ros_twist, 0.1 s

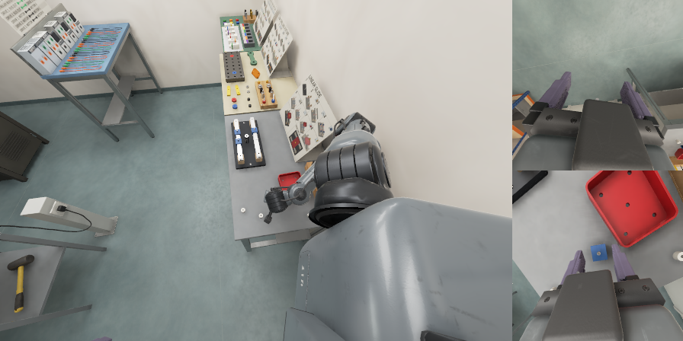R 149 -371 913, 0 -44 -90, -100 1 0, 52. L 579 275 968, 0 0 -100, 0 -100 0, 94. Base. Head -77 60. Camera 175 -65 1674, 11 -49 -87, -98 -22 0

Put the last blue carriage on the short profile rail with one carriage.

right_twist: {linear: {x: -0.002, y: 0.005, z: -0.046}, angular: {x: 0.00, y: 0.00, z: 0.00}}
right_gripper: {position: 0.052}
left_twist: {linear: {x: 0.000, y: 0.000, z: 0.000}, angular: {x: 0.00, y: 0.00, z: 0.00}}
left_gripper: {position: 0.094}
cmd_vel: {linear: {x: 0.000, y: 0.000}, angular: {z: 0.00}}
head: {pan: 0.00, tilt: 0.00}
